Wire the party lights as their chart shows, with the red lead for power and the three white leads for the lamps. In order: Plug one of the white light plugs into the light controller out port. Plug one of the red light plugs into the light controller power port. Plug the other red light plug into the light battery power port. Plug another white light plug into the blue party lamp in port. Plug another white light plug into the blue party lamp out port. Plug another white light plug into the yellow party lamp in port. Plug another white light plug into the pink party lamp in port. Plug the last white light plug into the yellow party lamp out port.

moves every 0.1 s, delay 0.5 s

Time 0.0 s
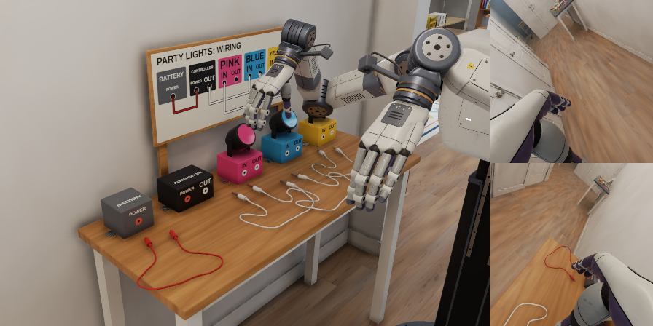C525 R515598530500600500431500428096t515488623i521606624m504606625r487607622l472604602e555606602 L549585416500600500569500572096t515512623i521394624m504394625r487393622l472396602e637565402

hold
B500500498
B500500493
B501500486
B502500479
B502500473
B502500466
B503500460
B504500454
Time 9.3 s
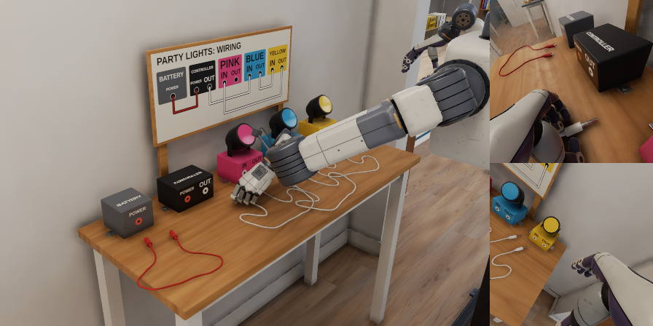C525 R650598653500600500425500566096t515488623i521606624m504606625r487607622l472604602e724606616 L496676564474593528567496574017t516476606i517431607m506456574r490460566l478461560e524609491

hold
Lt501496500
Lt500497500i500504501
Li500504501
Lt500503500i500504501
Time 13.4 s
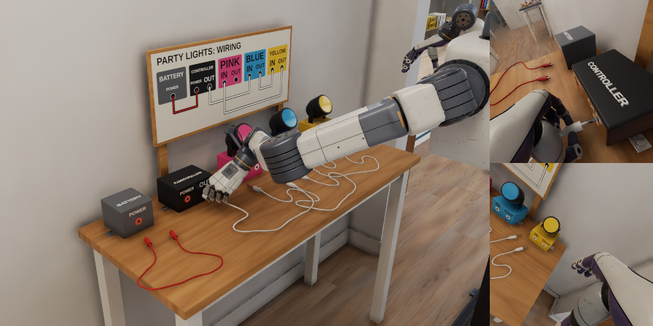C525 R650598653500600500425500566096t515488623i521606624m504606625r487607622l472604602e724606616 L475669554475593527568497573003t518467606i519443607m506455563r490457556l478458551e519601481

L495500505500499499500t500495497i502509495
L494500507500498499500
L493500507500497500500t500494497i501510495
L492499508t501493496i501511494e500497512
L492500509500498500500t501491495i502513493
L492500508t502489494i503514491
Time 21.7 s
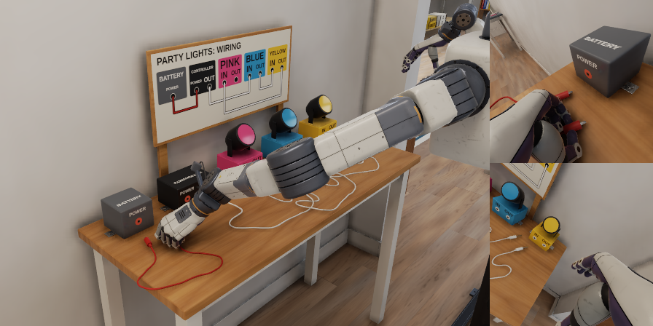C525 R651598653500600500425500566096t515488623i521606624m504606625r487607622l472604602e724606616 L450677512485593535588497547000t518465605i519443606m506457570r490460562l479461557e521592448

L526492532504484494500t501494497i499507496m500500497l500499498
L525496535504484495500t501493496i500508495m500499498l500499498e494508526
L524499538504484495500t501492496i501509495r499499499e494509532
L520501537503488496500t501491495i502510494m500498499l500499499
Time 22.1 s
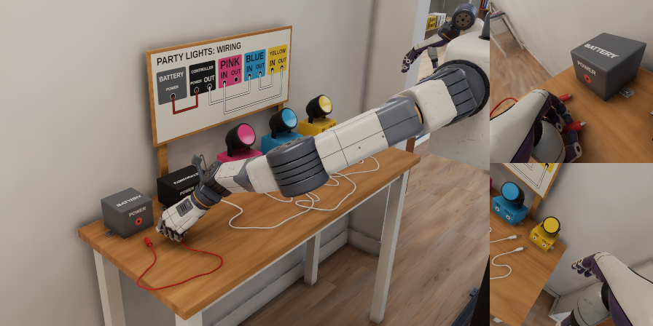C525 R650598653500600500425500566096t515488623i521606624m504606625r487607622l472604602e724606616 L452672514485592535586495551000t518465606i520442607m506457566r490460559l479460554e521590447

L513503530t501492496i502509495r499498499
L506503520500498499500t501496498i501505498
Lt501497499
hold
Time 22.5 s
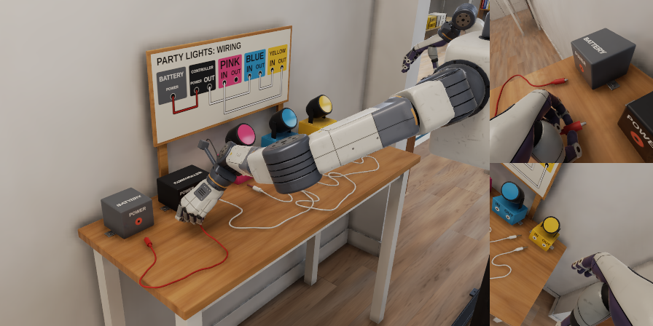C525 R650598653500600500425500566096t515488623i521606624m504606625r487607622l472604602e724606616 L462669528483592537572486568001t518466606i518442607m506456563r490459557l478459551e519593454

hold
Li501505497
L499501501
L495500504
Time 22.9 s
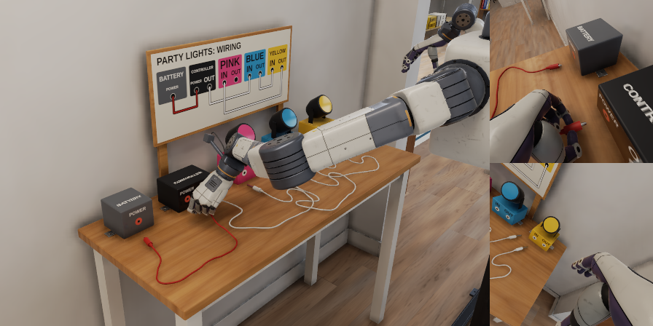C525 R650598653500600500425500566096t515488623i521606624m504606625r487607622l472604602e724606616 L467669539483591537565482574002t518466606i519442607m506455562r490457556l478458551e518597466

L491500508
L488499511499500499500
L488499512
L490499510
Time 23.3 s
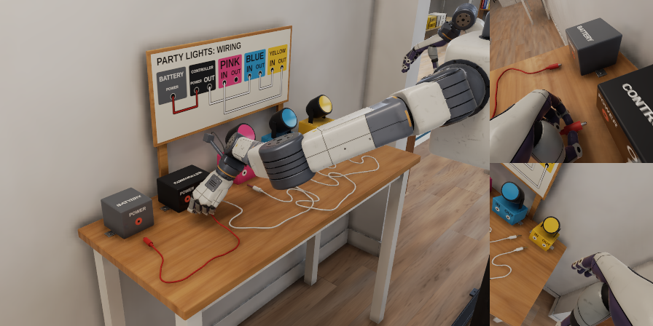C525 R650598653500600500425500566096t515488623i521606624m504606625r487607622l472604602e724606616 L467669539483591537565482574003t518466606i519442607m506455562r490457556l478458551e518597465

L493500506500499500500
L495500504500498500500
L496500504500497500500
hold
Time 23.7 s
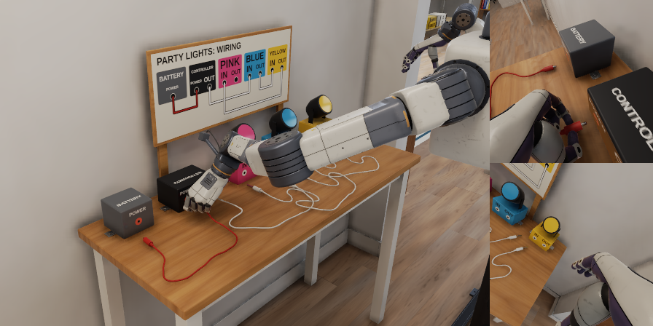C525 R650598653500600500425500566096t515488623i521606624m504606625r487607622l472604602e724606616 L463669542484592536565483574003t518466606i519442607m506455562r490457556l478458551e518597469

Lt501494497i501507496
Lt501493496i501508495
Lt502491496i502509495
Lt502490495i502511494
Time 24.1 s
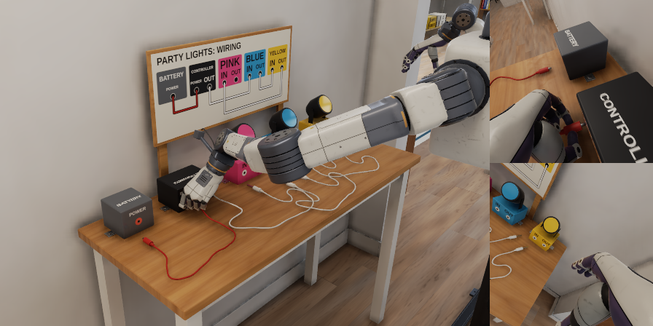C525 R651598653500600500425500566096t515488623i521606624m504606625r487607622l472604602e724606616 L460669544483592535563482575002t517466606i519442607m506455562r490457556l478458551e518598475

Lt503485492i503515491
hold
L498500503500499500500t504483491i504517490
L496500505500497500500
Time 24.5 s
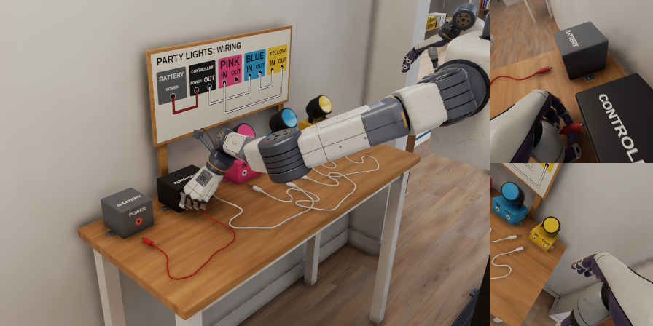C525 R651598653500600500425500566096t515488623i521606624m504606625r487607622l472604602e724606616 L460669545483592535563482576002t517466605i519442607m506455562r490457556l478458551e518598475

L495500507500495501500
L493500508500495501500
L492500509500496500500
L491499510501496500500
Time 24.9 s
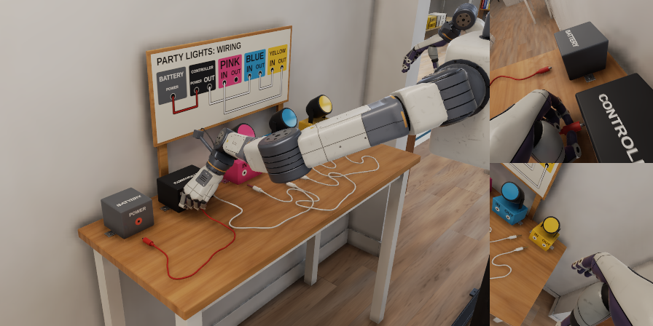C525 R651598653500600500425500566096t515488623i521606624m504606625r487607622l472604602e724606616 L460669545483592535563482576002t517465605i519443607m506455562r490457556l478458551e518598475

L491499510
L494500508500499500500
L496500504500504500500e498495500
L499500499500510500500
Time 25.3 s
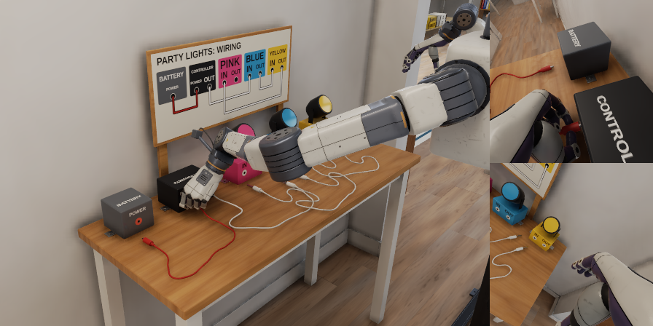C525 R651598653500600500425500566096t515488623i521606624m504606625r487607622l472604602e724606616 L459670546480592534558483580001t515465605i519443607m506455562r490457556l478458551e518599478

L501500497500512500500
L501500498t504483490
hold
Lt501486493i502513493
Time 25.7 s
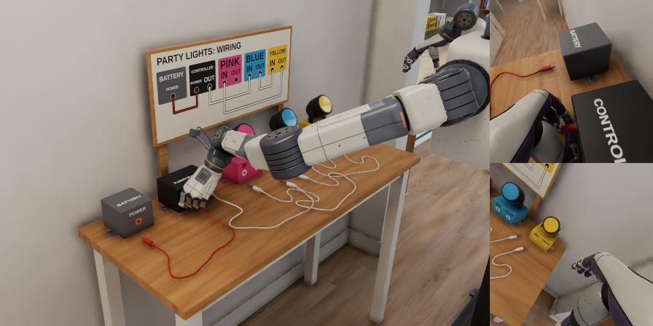C525 R651598653500600500425500566096t515488623i521606624m504606625r487607622l472604602e724606616 L458669547479592533555483581001t514465605i519443607m506455562r490457556l478458551e518599481

Lt501491496i502509496r500499499
Lt500492496i500508496
Lt500490495i499510494
L501501499
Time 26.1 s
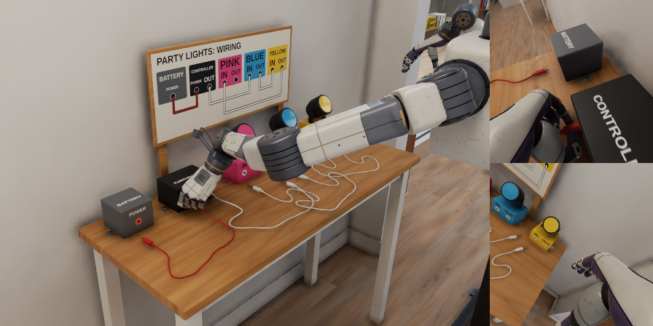C525 R651598653500600500425500566096t515488623i521606624m504606625r487607622l472604602e724606616 L459669546483592536565483574001t517465606i519443607m506455562r490457556l478458551e518597476

L504501497t501492496i502508496
L505502496i502509495
Lt500489494i502510494r500500501
L503501497t500487493i502512493
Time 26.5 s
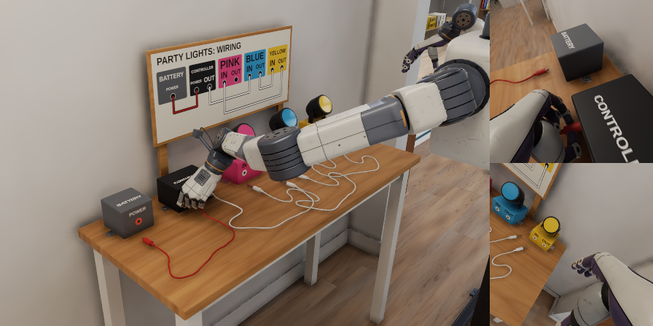C525 R651598653500600500425500566096t515488623i521606624m504606625r487607622l472604602e724606616 L459669546483592536565483574002t517466606i518443608m506455562r490457555l478458551e518597476

Lt500485492i502514492
Lt500484491i503515491
Lt500482489i503516489
hold
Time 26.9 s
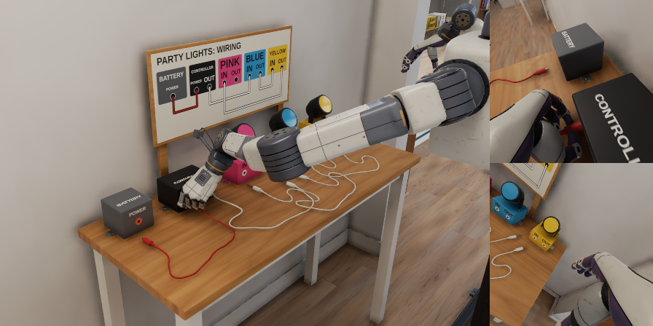C525 R650598653500600500425500566096t515488623i521606624m504606625r487607622l472604602e724606616 L459669546483592536565483574002t518466606i519443608m506455562r490457555l478458551e518597475

hold
L502500499500496499500
L501500500499492499500
L500500503499489499500
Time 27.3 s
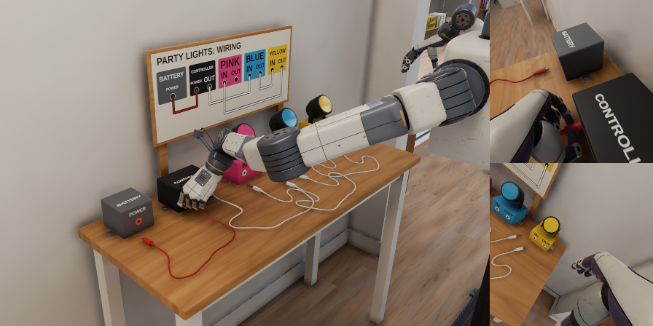C525 R650598653500600500425500566096t515488623i521606624m504606625r487607622l472604602e724606616 L459669546483592536565483574001t518465606i519443608m506455562r490457556l478458551e518597475

L499500505499487499500
L498500506499488499500t501485491i502515490
L496500507500492500500t503484491i503516490
L495500509500495500500t504484490i503517489
L494500510500496500500
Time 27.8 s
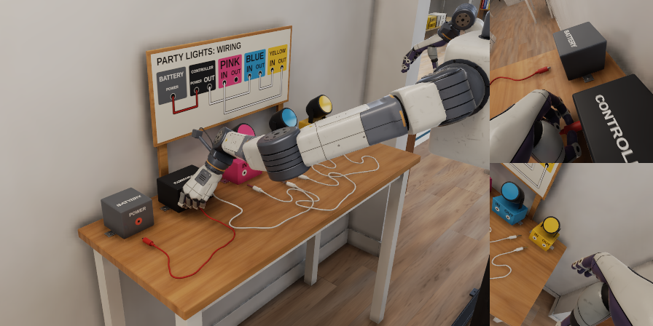C525 R650598653500600500425500566096t515488623i521606624m504606625r487607622l472604602e724606616 L459669546482592535561482577001t517465606i519443608m506455562r490457556l478458551e518598477

hold
L495500508501501501500
L498500503501507500500
L502500498501513500500
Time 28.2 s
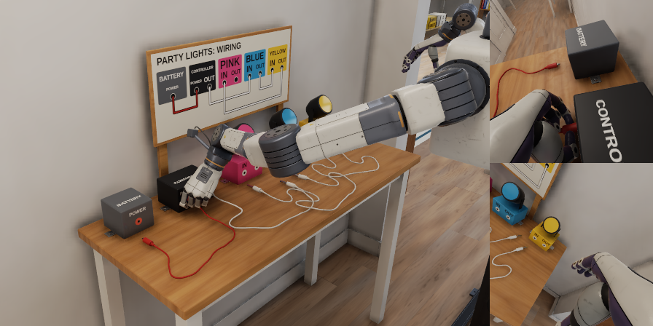C525 R651598653500600500425500566096t515488623i521606624m504606625r487607622l472604602e724606616 L459669546478593530548483586001t513464605i519443608m506455562r490457556l478458551e519599484

L503500498500511500500
hold
Lt504485492i503515491
Lt504483490i504516490
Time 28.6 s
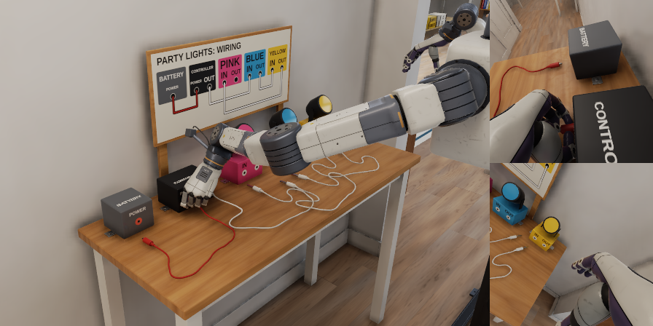C525 R651598653500600500425500566096t515488623i521606624m504606625r487607622l472604602e724606616 L458669547477593529544483588000t512464604i518442607m506455562r490457556l478458551e519599486

hold
L500501501t502491496i502509496
L499501502t499500500i500501500
L498501502t500502500i500498500
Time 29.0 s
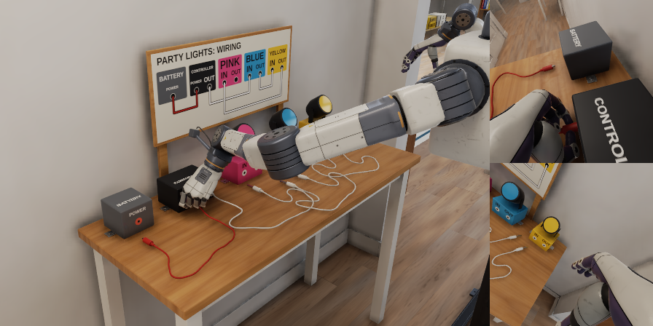C525 R650598653500600500425500566096t515488623i521606624m504606625r487607622l472604602e724606616 L459669546481593532555483582001t515464605i518443607m506455562r490457556l478458551e518598481

Lt500504500i499496499
Lt500510500i498490499m500501503r500501502l500501501
Lt501512502i498488500m500502507r500502506l501503503
L500495498t502507501i499492500m500502507r500501504l500501504
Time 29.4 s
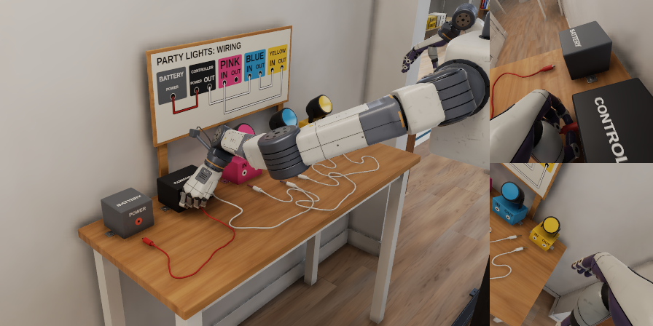C525 R650598653500600500425500566096t515488623i521606624m504606625r487607622l472604602e724606616 L459669546481593532555483582001t515465605i519443607m506455562r490457556l478458551e518599481

L502486496t502502500i500498500m500501507r500503504l500501503e496491492
L503480487i500501500m500500505r500502504l501500505
L504480472m500500504r500501505
L500485459500501500500t500499500l501500504
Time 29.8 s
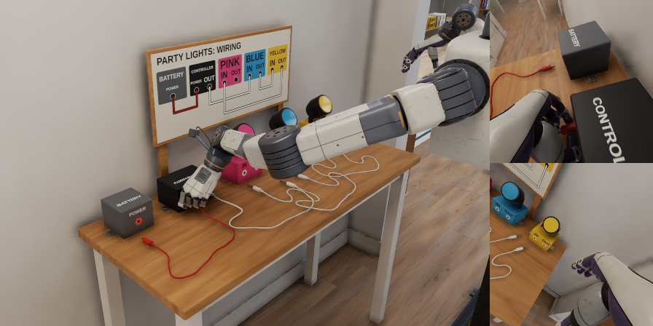C525 R650598653500600500425500566096t515488623i521606624m504606625r487607622l472604602e724606616 L458670547481593532555483582012t515472606i518435607m506455564r490457557l478459551e518599481

L493491452499502502500
L484497452498504503500
L477501452496506504500e504489467
L473503454496506505500e504489472
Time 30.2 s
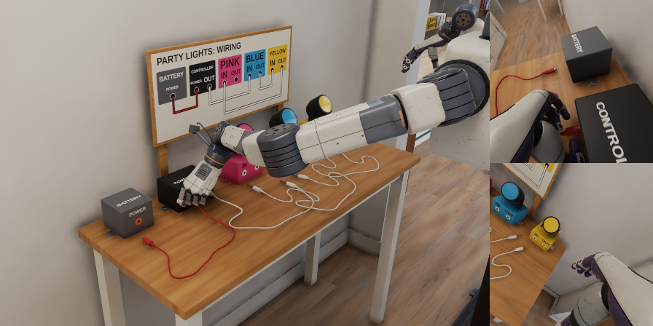C525 R651598653500600500425500566096t515488623i521606624m504606625r487607622l472604602e724606616 L459665545481593532555483582018t517476606i517430607m506457572r490460562l478460556e517596478

L472503455496506505500
L477503460497506505500
L482502469498504504500
L489501481498502502500
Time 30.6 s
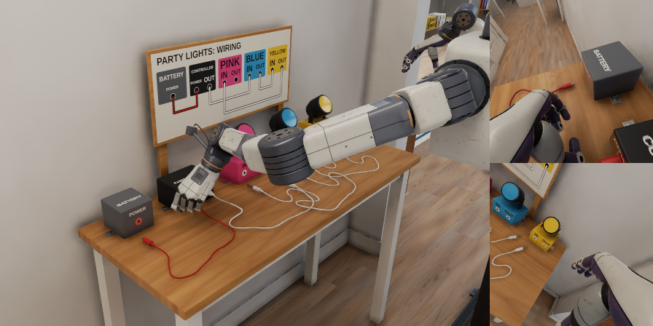C525 R651598653500600500425500566096t515488623i521606624m504606625r487607622l472604602e724606616 L456661526479593531558486580017t517476606i517430607m506457574r490460566l479460559e518592461

L495500493499501501500
L499500499
hold
hold
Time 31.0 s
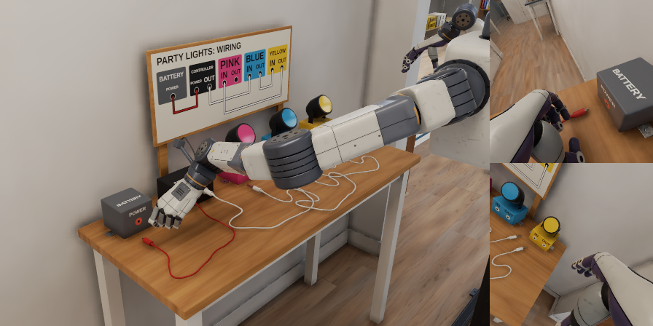C525 R650598653500600500425500566096t515488623i521606624m504606625r487607622l472604602e724606616 L445662506475593528566495575017t517476606i517430607m506457574r490460566l479460559e520588448

L496506500t500499500
L491512501500499500500t500497499i500503499r500500499
L486519503500498500500t500498500i500502500r501500500
L484523503t500497499i500504499m500500499r500500499l500500499
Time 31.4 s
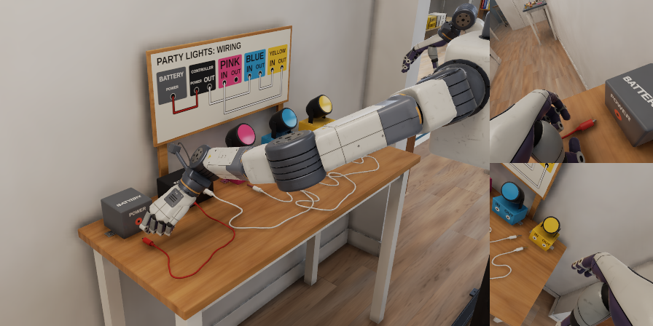C525 R650598653500600500425500566096t515488623i521606624m504606625r487607622l472604602e724606616 L443662503475593528567496574017t517476606i517430607m506457574r490460566l479460559e520588448

L486524502500499500500t500501501i500499501m500500501r500500501l500501500
L490521501500499500500t500498499i500503499m500500499r500500499l500500499
L495516500t500501501i500499501m500500501r500500501l500500501
L499512500
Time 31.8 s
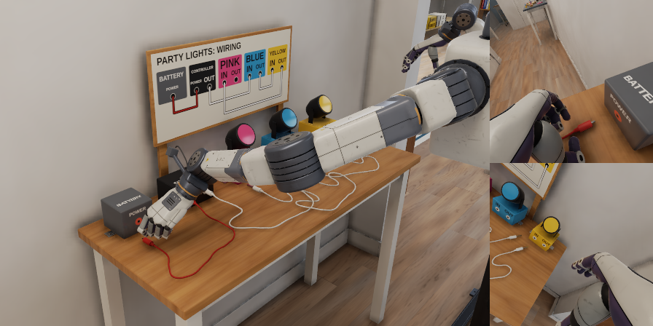C525 R651598653500600500425500566096t515488623i521606624m504606625r487607622l472604602e724606616 L440665503474593527567496574015t517474606i517432607m506457574r490460566l479460559e520589449

L500507500
hold
hold
hold
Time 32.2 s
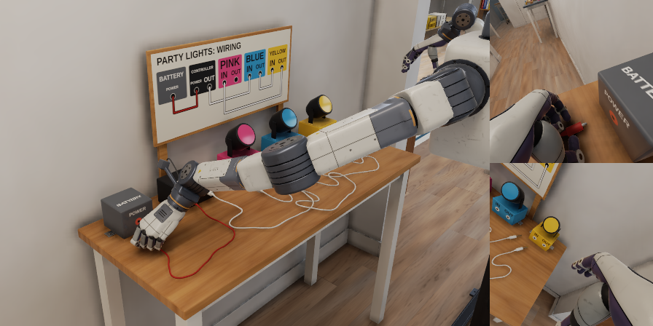C525 R650598653500600500425500566096t515488623i521606624m504606625r487607622l472604602e724606616 L435675504474593527565496575012t517473606i517433607m506457574r490460566l479461559e519595458

Lt501495500i500504501
hold
Li500504501
Lt500498500i500504501
Li500504501
Lt500503500i501505501
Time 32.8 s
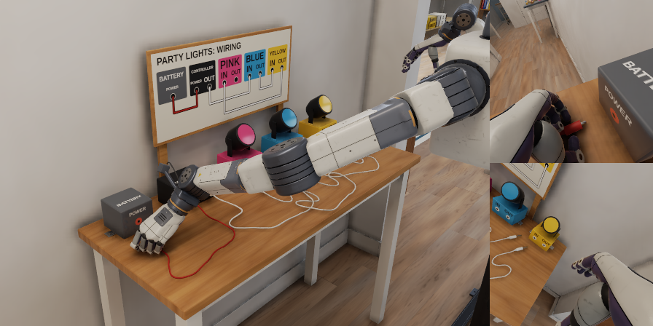C525 R651598653500600500425500566096t515488623i521606624m504606625r487607622l472604602e724606616 L435676504474593527565497576013t517474607i518433607m506457574r490460566l479461560e520597459

Li501505500
Li501505500
Lt500492497i500505497m500499499r500500498l500500499
Lt501485494i501510494m500500497r500500497l500500497
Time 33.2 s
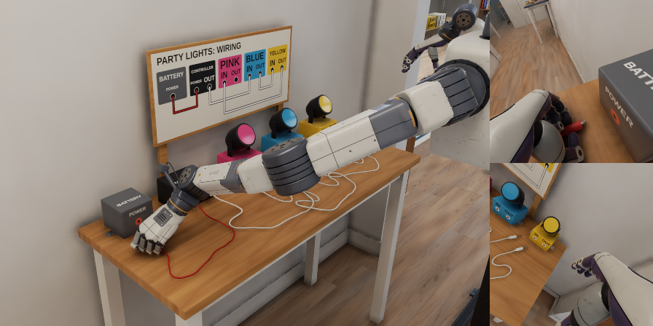C525 R651598653500600500425500566096t515488623i521606624m504606625r487607622l472604602e724606616 L435676504474593527565497576006t518468607i518437608m506457574r490460566l479461560e520597459

Lt502480491i503514491l501500497
L500502500t502483492m500500497r500500497
L500497500t502483492i503515492m500500497r500500497l501499498
L501488501t502484492i503514492m500500497r500500497l501500498e498491495
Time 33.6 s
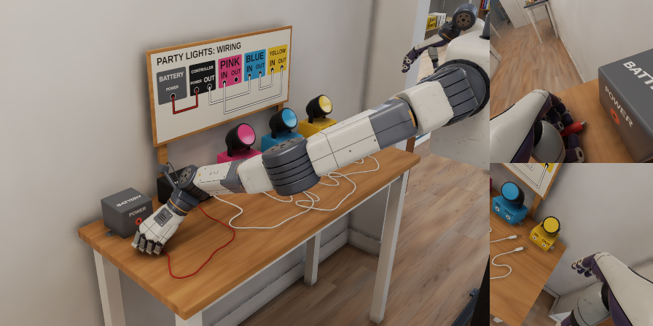C525 R651598653500600500425500566096t515488623i521606624m504606625r487607622l472604602e724606616 L435677504474593527565497576006t518471606i519443607m506457574r490460566l479461560e520597459

L502482504t502487493i503513493m500500497r500500497l500500498e497488494
L506482509500501500500t502491496i502509495m500500497r500500497l500500498
L507488510500502500500t501496498i501505497m500500497l500500498
Lt501496498i501505498m500500497r500499497l500499498
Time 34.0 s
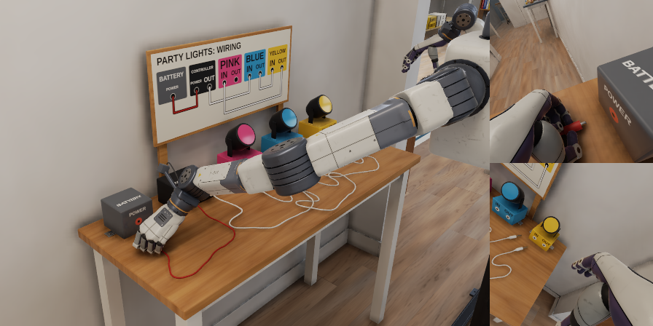C525 R651598653500600500425500566096t515488623i521606624m504606625r487607622l472604602e724606616 L435677504474593527565496576001t517466605i519443606m506457571r490460563l479461557e520597459

Lm500500497l500499498
L500500501t500496498m500499498
Lt500497498m500499498r499499499l500499499
L500499501m500499499l500499499
